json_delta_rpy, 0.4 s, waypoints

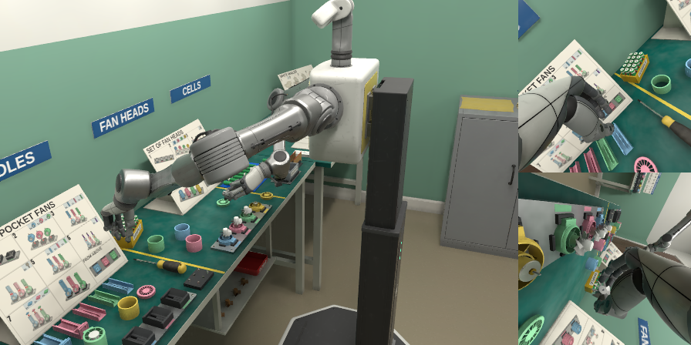R 468 20 106, 91 15 -38, -17 99 -1, 35, tips 14 25 134, 26 76 136, 7 76 135, -11 46 60. L 571 502 169, 0 0 -100, -97 26 0, 18, tips 16 -34 134, 26 -67 135, 7 -67 135, -11 -44 71. Base. Camera -268 1404 863, 37 -84 -40, -92 -39 -4

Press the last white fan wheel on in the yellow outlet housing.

{"right": {"position": {"x": 7.4, "y": 19.2, "z": 10.1}, "rotation": {"roll": -4.7, "pitch": -14.6, "yaw": 8.2}, "grip": 0.19, "thumb": {"thumb_x": -1.0, "thumb_y": 8.9, "thumb_z": -1.8}, "index": {"index_x": -1.5, "index_y": -5.3, "index_z": -1.4}, "middle": {"middle_x": -0.1, "middle_y": -2.7, "middle_z": -0.6}, "ring": {"ring_x": 0.0, "ring_y": -0.3, "ring_z": 0.3}}, "left": {"position": {"x": -0.1, "y": -0.6, "z": 0.3}, "thumb": {"thumb_x": 0.2, "thumb_y": 0.1, "thumb_z": 0.0}, "index": {"index_x": 0.0, "index_y": -0.1, "index_z": 0.0}, "middle": {"middle_x": 0.0, "middle_y": 0.1, "middle_z": -0.1}, "ring": {"ring_x": 0.0, "ring_y": 0.7, "ring_z": -0.5}}}
